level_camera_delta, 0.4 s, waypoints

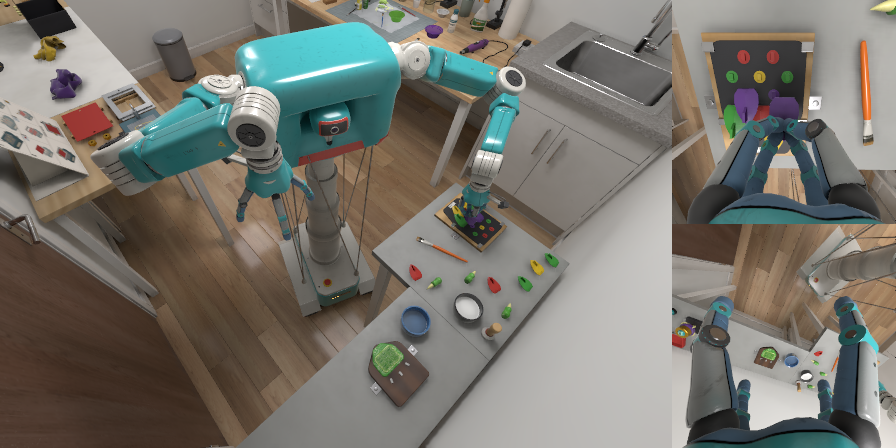R -116 527 390, 0 100 0, 93 0 37, 126, tips 0 -73 123, 72 0 123, 0 72 123, -72 0 123. L 452 883 628, 10 99 -9, -7 -9 -99, 2, tips 0 6 123, 6 0 123, 0 -9 124, -9 0 124. Base. Camera 965, 1 83 55, 100 -1 0

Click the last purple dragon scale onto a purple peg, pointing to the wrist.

R500500500500500500500 L517520507500501500498t500493496i488500493m500513493r513500493 B500500500
